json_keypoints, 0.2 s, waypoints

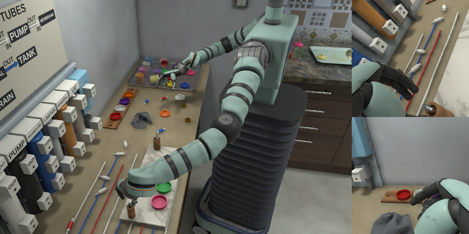R 433 112 1022, -8 78 -62, 100 10 0, 47, tips 13 -2 104, 13 80 105, 5 37 62. L 242 727 973, 0 -4 -100, -97 26 -1, 32, tips 12 -17 104, 20 -62 105, 6 -62 105. Base. Camera -149 1184 1727, 35 -73 -59, -90 -44 0
{"right": {"points": [441.7, 17.6, 1095.8, 399.1, 108.4, 1021.8, 466.2, 114.9, 1021.8], "thumb": [12.8, -1.6, 104.5], "index": [12.7, 80.1, 105.1], "middle": [5.3, 36.8, 62.0]}, "left": {"points": [242.4, 731.8, 1092.8, 217.3, 733.7, 972.6, 267.6, 720.4, 973.2], "thumb": [12.1, -17.3, 104.3], "index": [20.3, -62.3, 105.5], "middle": [5.7, -61.6, 104.7]}, "base": [0.0, 0.0, 0.000]}

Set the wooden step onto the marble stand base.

{"right": {"points": [442.4, 17.3, 1095.3, 399.7, 108.2, 1021.3, 467.0, 114.7, 1021.4], "thumb": [13.1, -1.4, 104.5], "index": [12.3, 80.7, 105.1], "middle": [5.3, 37.0, 61.7]}, "left": {"points": [242.2, 731.5, 1134.7, 216.6, 732.6, 1014.5, 268.6, 718.8, 1015.3], "thumb": [12.2, -16.6, 104.3], "index": [20.3, -62.7, 105.5], "middle": [5.7, -62.5, 105.6]}}
